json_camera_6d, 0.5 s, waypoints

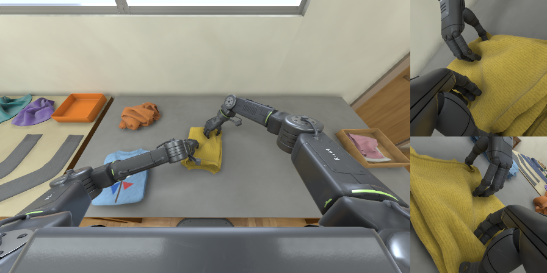R 41 -7 725, 0 58 81, -95 26 -19, 36, tips 14 15 105, 18 65 105, 4 62 105, -11 58 102, -23 59 92. L -55 80 659, 0 58 82, -33 77 -54, 59, tips 13 -5 105, 18 -77 106, 4 -77 105, -11 -75 102, -23 -73 92. Base. Head 0 54. Camera 1386, 0 -58 -81
{"right": {"position": [0.041, -0.007, 0.725], "rotation": [0.324, 0.767, -0.553, -0.946, 0.264, -0.188], "gripper": 0.036, "thumb": [0.014, 0.015, 0.105], "index": [0.018, 0.065, 0.105], "middle": [0.004, 0.062, 0.105], "ring": [-0.011, 0.058, 0.102], "little": [-0.023, 0.059, 0.092]}, "left": {"position": [-0.055, 0.080, 0.659], "rotation": [0.945, 0.266, -0.192, -0.328, 0.773, -0.542], "gripper": 0.059, "thumb": [0.013, -0.005, 0.105], "index": [0.018, -0.077, 0.106], "middle": [0.004, -0.077, 0.105], "ring": [-0.011, -0.075, 0.102], "little": [-0.023, -0.073, 0.092]}, "base": [0.000, 0.000, 0.000], "head": [0.000, 0.951]}

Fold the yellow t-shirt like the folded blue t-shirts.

{"right": {"position": [0.036, -0.010, 0.729], "rotation": [0.367, 0.756, -0.542, -0.930, 0.299, -0.212], "gripper": 0.035, "thumb": [0.013, 0.016, 0.104], "index": [0.018, 0.065, 0.105], "middle": [0.004, 0.062, 0.105], "ring": [-0.011, 0.058, 0.102], "little": [-0.023, 0.060, 0.092]}, "left": {"position": [-0.054, 0.083, 0.660], "rotation": [0.959, 0.231, -0.165, -0.283, 0.781, -0.557], "gripper": 0.044, "thumb": [0.013, -0.014, 0.104], "index": [0.018, -0.072, 0.106], "middle": [0.004, -0.070, 0.105], "ring": [-0.011, -0.067, 0.102], "little": [-0.023, -0.068, 0.092]}, "base": [0.000, 0.000, 0.000], "head": [0.001, 0.950]}
